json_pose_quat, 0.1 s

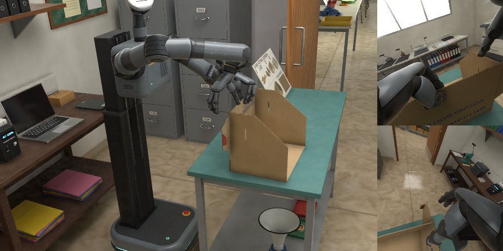R 529 -165 311, 22 -1 -97, -65 -74 -14, 87, tips 17 -5 124, 28 98 125, 6 98 125, -17 98 121. L 552 14 268, 12 -35 -93, -99 2 -14, 0, tips 17 -33 122, 23 -46 123, 6 -46 123, -13 -48 121. Base. Camera 1084 -1610 937, -41 81 -41, 90 43 -7
{"right": {"position": [0.529, -0.165, 0.311], "rotation": [0.037, -0.927, 0.357, -0.106], "gripper": 0.087, "thumb": [0.017, -0.005, 0.124], "index": [0.028, 0.098, 0.125], "middle": [0.006, 0.098, 0.125], "ring": [-0.017, 0.098, 0.121]}, "left": {"position": [0.552, 0.014, 0.268], "rotation": [0.080, 0.677, -0.711, 0.173], "gripper": 0.000, "thumb": [0.017, -0.033, 0.122], "index": [0.023, -0.046, 0.123], "middle": [0.006, -0.046, 0.123], "ring": [-0.013, -0.048, 0.121]}, "base": [0.000, 0.000, 0.000]}

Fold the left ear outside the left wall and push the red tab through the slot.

{"right": {"position": [0.533, -0.165, 0.309], "rotation": [0.037, -0.927, 0.357, -0.104], "gripper": 0.086, "index": [0.029, 0.098, 0.125]}, "left": {"position": [0.556, 0.014, 0.255], "rotation": [0.080, 0.679, -0.710, 0.168], "thumb": [0.021, -0.063, 0.108], "index": [0.022, -0.028, 0.113], "middle": [0.006, -0.037, 0.119]}}
